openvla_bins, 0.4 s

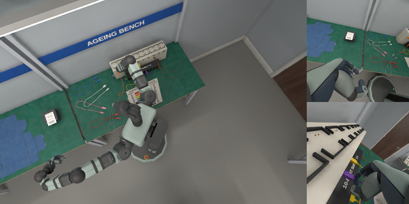R -172 -323 1771, -6 11 99, 96 -27 9, 0, tips 13 31 90, 16 44 92, 6 38 53, -8 36 47. L -642 401 1303, 72 -13 68, 68 30 -67, 10, tips 14 -23 90, 15 -56 91, 5 -37 62, -9 -34 55. Base. Camera 2523, 2 -30 -95

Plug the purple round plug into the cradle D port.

121 118 131 128 128 128 0 129 131 126 129 125 126 128 128 128 128 128 129 128 129 128 128 128 128 33 128 128 128 128 128 128 128 128 128 128 128 128 128 128 128
